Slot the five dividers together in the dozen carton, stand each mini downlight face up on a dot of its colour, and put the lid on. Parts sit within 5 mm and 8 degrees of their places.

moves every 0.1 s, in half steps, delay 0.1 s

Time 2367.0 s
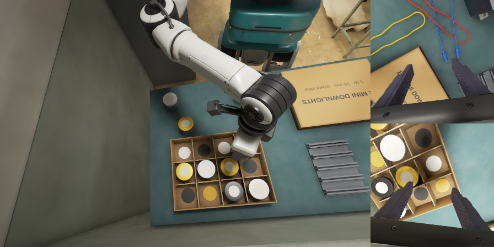C566 R521630285500600499544501590080e472568342 L647626301500600500474500403080e689567363

R543504575502514500500 L619510528500502498500
R543506577500516500500 L619508528500502498500e509504564
R545506577500516498500 L617508528500504498500e505506554
R545504577502516498500 L617508528e503504544
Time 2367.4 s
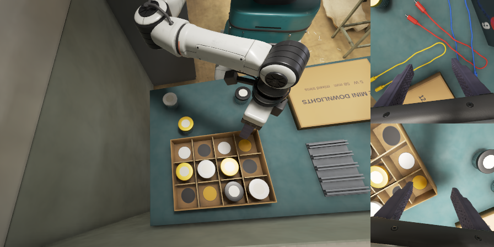C566 R530631302499600499554501584080e468570344 L673628308500600500472500404080e692567380

R545504575502516500500 L619508528500502498500e503500534
R545506577502516500500 L618508526500502498500e500500524
R545506577502516500500 L618510526500504498500e502500514
R543506575502516500500 L616510526e500500504
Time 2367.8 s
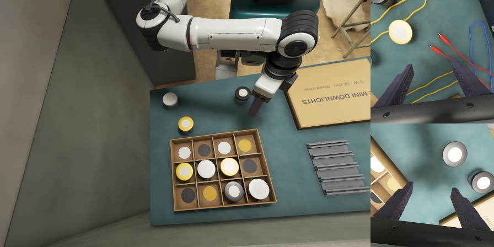C566 R540632319500600499564501577080e469572343 L699630314500600500470500405080e692568388

R543506575502516500500 L617508528500502498500e502498496
R541510571502514500500 L617510528500504498500e502498484
R539516565502512500500 L614514526e501498470
R531524551502510500500 L602522520500502498500e501500462
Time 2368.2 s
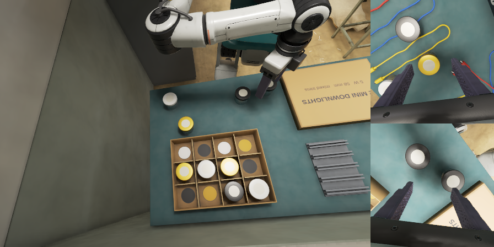C566 R549633335499600499572501569080e475573341 L725632320499600500467500405080e692568388

R523530538500508498500 L582530517500502498500e501502460
R512530522 L552534509e499502470
R504524510500502500500 L524534502e500502482
R502512504 L508520498e500502494
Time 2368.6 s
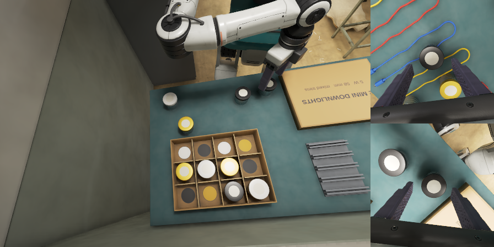C566 R554639344500600499576500565080e479577340 L743638325499600500466500406080e692568380

L502506498e500500500
Le500500502
hold
hold
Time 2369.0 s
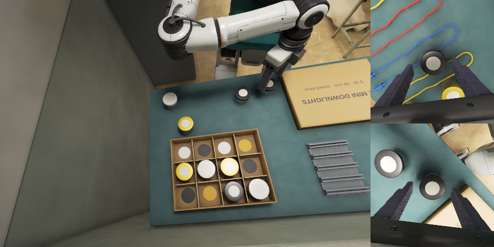C566 R555641344500600499577501564080e480578340 L744640325500600500466500406080e692568379

hold
R500510498 L502510496
R502518498 L502518494
R502522500 L502522496
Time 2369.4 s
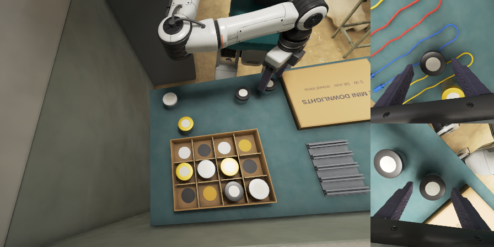C566 R555642344500600500577500564080e480578340 L744642324500600500466500406080e692568378

R502518500502500500467 L500520500500500500467
R500510500 L500510500
hold
L500500500
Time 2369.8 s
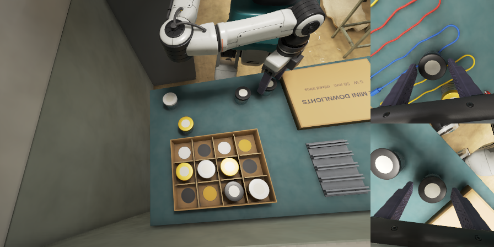C566 R555645344500600501577500564080e480580341 L744645324500600500466500406057e692569377

hold
hold
R500498500 L500496500
R500482500 L500480500
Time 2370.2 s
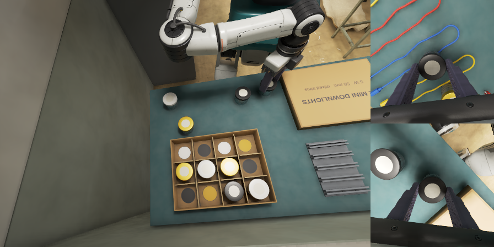C566 R555645344500600500577500564056e480580341 L744645324500600500466500406056e692569377

R498460500 L496458498
R492434500 L486432496
R476420500 L468418493
R438434501 L428436483500502500500
